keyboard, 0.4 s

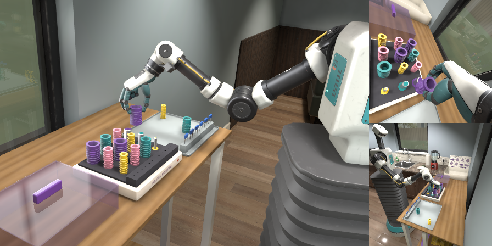R -137 440 1099, 0 100 0, -94 0 -35, 35, tips 15 21 124, 24 72 126, 6 71 125, -10 42 56, -22 41 51. Base. Camera 601, 3 40 92, 100 -7 0

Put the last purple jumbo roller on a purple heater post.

> a21 f3 s16 e1 x15
